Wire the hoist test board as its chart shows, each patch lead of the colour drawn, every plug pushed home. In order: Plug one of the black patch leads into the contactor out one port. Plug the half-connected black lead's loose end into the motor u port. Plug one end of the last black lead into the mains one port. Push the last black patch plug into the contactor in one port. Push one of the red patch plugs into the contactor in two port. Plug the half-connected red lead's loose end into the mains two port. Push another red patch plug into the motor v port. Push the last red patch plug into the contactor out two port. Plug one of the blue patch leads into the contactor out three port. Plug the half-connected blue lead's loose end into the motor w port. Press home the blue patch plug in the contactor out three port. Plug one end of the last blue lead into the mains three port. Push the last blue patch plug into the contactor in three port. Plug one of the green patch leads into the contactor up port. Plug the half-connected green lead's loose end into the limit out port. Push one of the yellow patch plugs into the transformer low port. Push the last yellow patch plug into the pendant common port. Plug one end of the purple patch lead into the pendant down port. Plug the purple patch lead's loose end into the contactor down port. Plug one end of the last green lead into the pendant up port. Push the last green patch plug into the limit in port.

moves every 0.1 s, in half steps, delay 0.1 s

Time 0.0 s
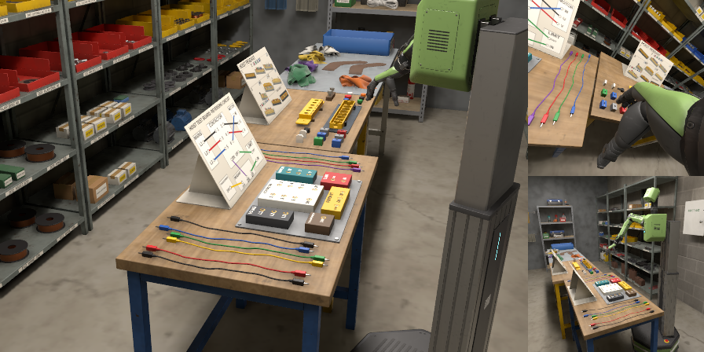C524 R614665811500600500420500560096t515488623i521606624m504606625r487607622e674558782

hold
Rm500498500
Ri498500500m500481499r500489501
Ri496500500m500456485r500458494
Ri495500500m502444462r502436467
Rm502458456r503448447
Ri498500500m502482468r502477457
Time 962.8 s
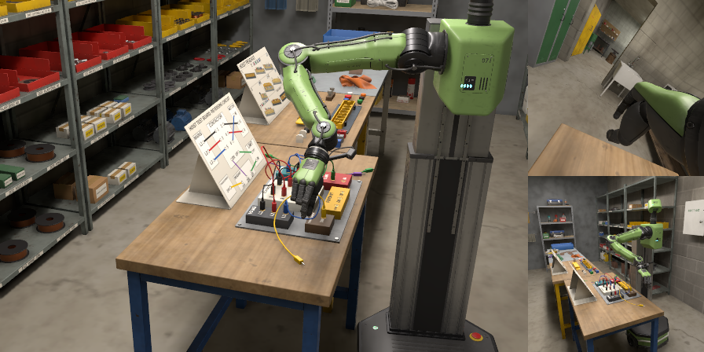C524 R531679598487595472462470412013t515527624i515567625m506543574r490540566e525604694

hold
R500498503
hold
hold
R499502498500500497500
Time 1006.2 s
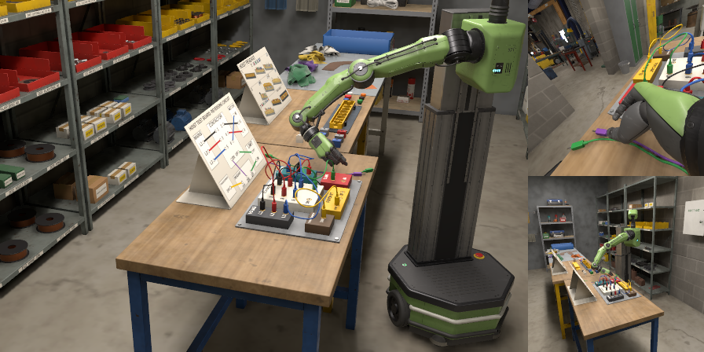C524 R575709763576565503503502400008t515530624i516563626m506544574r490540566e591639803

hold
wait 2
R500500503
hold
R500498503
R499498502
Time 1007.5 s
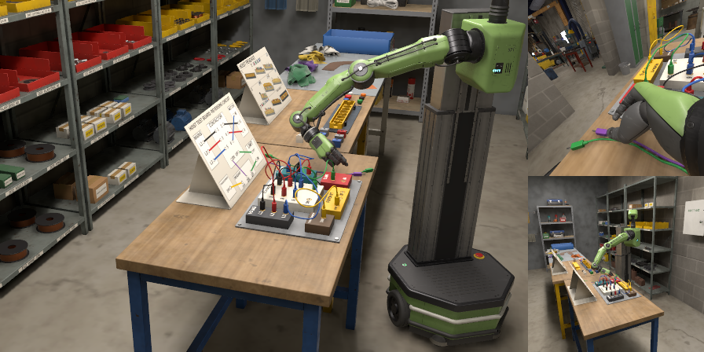C524 R576710764576565503503501400008t515530624i516563626m506544574r490540566e591639803

R511506499500500497500
R514508499500500497500
R514508499500500497500
R514508499500500497500
R516508500500500497500
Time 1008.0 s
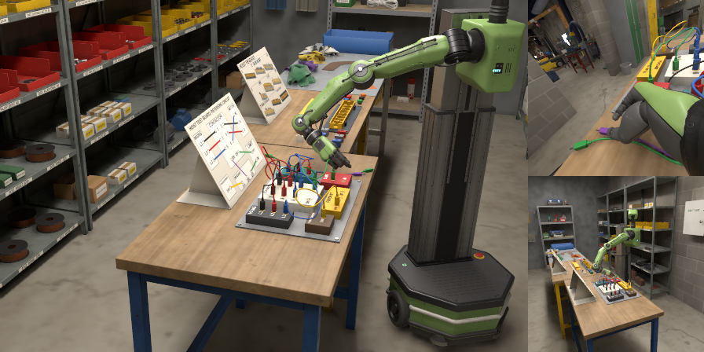C524 R579712763578562503503501400008t515530624i516563626m506544574r490540566e592640804

R516510500500500497500
R514510499500500497500
R515510498
R515510498498502499500
R513510498498502499500
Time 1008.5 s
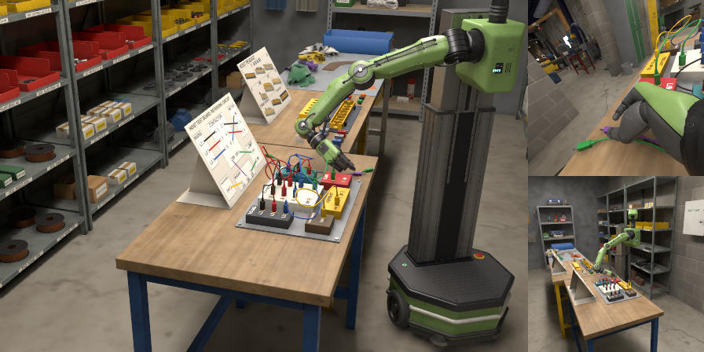C524 R583714763580561503503501400008t515530624i516563626m506544574r490540566e592640806

R511510496
R510510495
R508508497
R507508498
R506506500499500502500
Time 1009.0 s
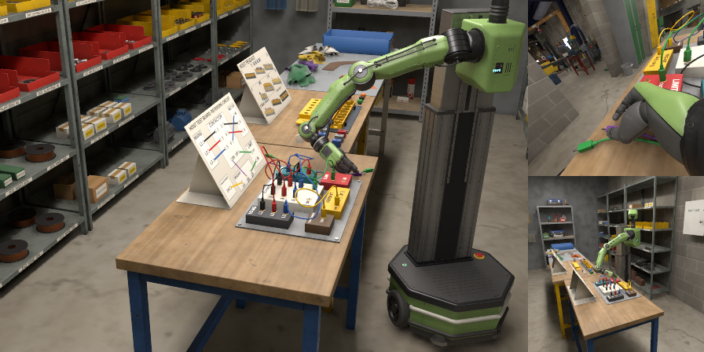C524 R586717762580560502502500400008t515530624i516563626m506544574r490540566e592641806

R504508501
R503508500500500503500
R503508500500500503500
R503506500500500503500
R502506501500500503500
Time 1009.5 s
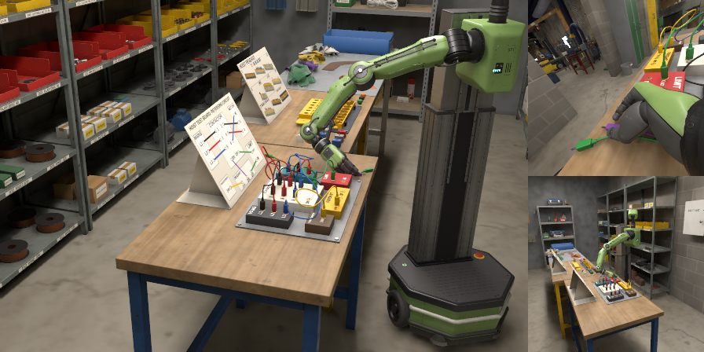C524 R587719762579562502502500400008t515530624i516563626m506544574r490540566e592641807

hold
R500504500500500503500
R500504500
hold
R500504500
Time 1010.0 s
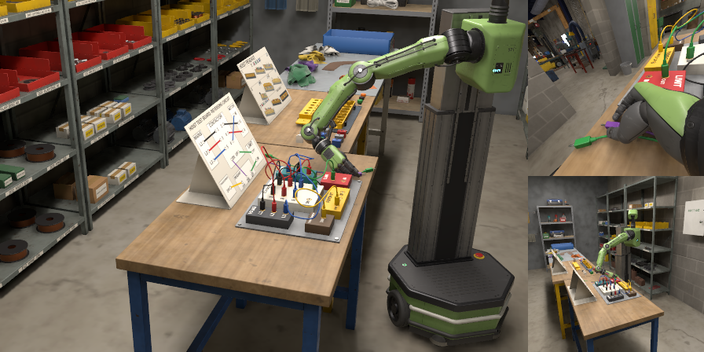C524 R587720762577563502502500400008t516531624i516563626m506544574r490540566e592641807

R500504500499500502500t499505500i500495500
hold
Rt497505500i500494500
Rt497507500i500494500
Rt498506498i501495498
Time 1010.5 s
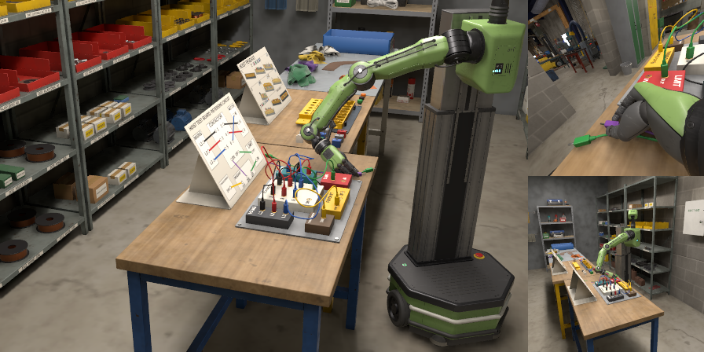C524 R586720763577564502502500400004t518533625i516559626m506544574r490540566e592642807

Rt499516495i503485495m500500498r500501498
Rt499525490i504477490m500500497r500500497
Rt500528489i505475489m500500497
Rm500500497r500500497
R501500498m500500497r500500497
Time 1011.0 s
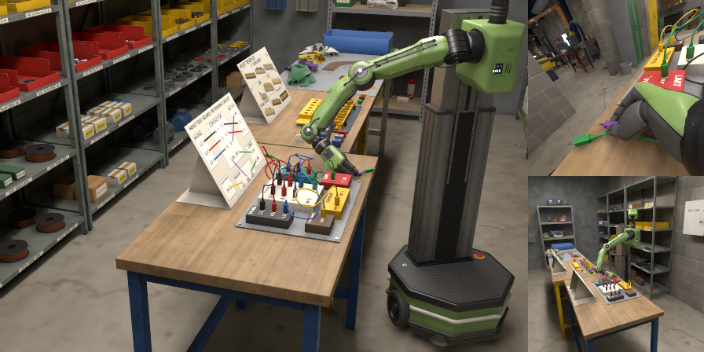C524 R586720763577564502503500400001t518534625i516556626m506544571r490540563e592642807

R501498498m500500497
R501494498500502497500m500500497r500500497
R501492498
R498490499500500494500m500500497r500501497
R497488500500500494500
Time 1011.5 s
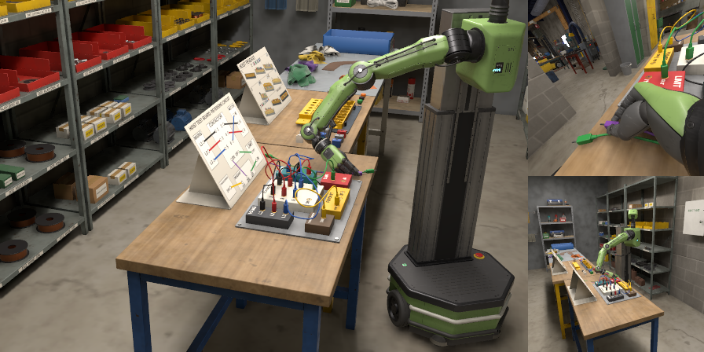C524 R586719762578562501502500400001t517534625i516556626m506544567r490540559e592641807

R500488500500498494500
R502488501501498493500m500501497r500501499
R504486501502498491500
R504486501502498491500
R507486501501498493500r500501499
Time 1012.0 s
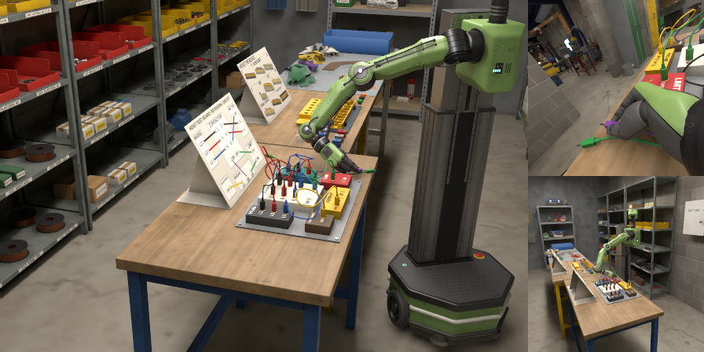C524 R587715763582557503503501400001t517534625i516556626m507545563r490542556e592642806

R507486501501498493500
R508486499502498491500
R507484498504498493500
R506484500504498493500
R506484500504496493500
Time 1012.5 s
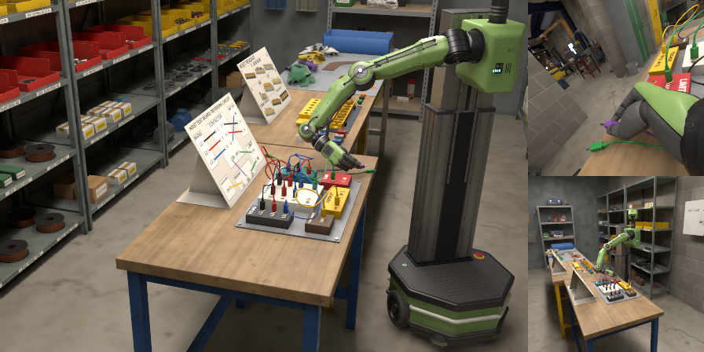C524 R588711763586551506505502400001t517534625i516556626m507545563r490543556e592641805

R504484498504496493500
R504482498504496493500
R504482498507498492500
R504484498507496492500
R504484498505496494500
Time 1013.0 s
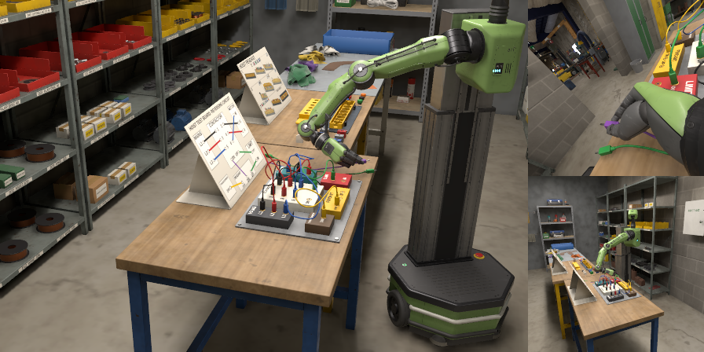C524 R589707762589545510508506401001t517534625i516556626m507545563r490543556e591639804

R503488500504498495500
R503492500503498497500
R503494500503498497500
hold
hold
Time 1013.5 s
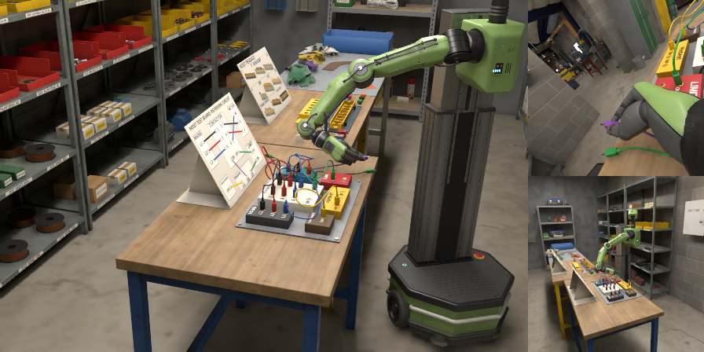C524 R590704762590541514511509401001t517534625i516556626m507545563r490543556e591638803

R500498500
hold
B501500499
B505500494
B512500483
B522499469
R500500500 B532499457
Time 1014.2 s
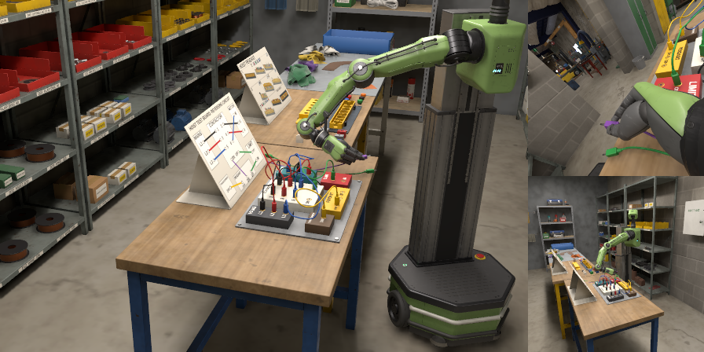C524 R589704763590541511508509401001t517534625i516556626m507545563r490543556e591638804

B540498447
B546498438
R500502500 B552497430
B556496425
B558496421
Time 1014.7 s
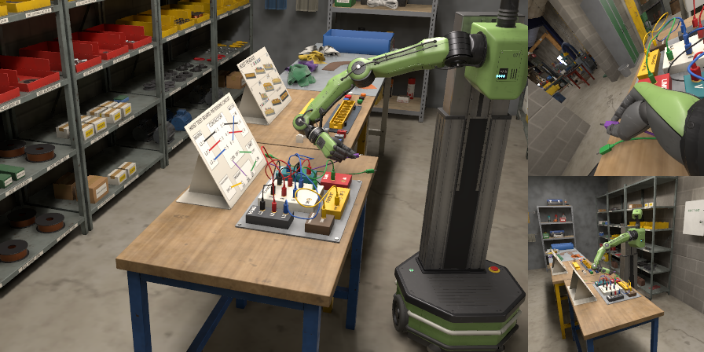C524 R581704768591541491486509401001t517534625i516556626m507545563r490543556e592638807

R500500500 B559496422
R499500502 B558496423
B556496424
B551496430
B546497439
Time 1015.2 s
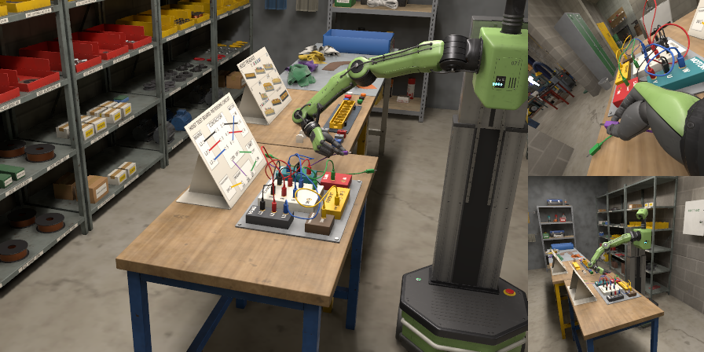C524 R572704776584541466459509409001t517534625i516556626m507545563r490543556e594638811

R500500500 B539498449
B532498460
B523499470
R500498500 B513499483
R500498498
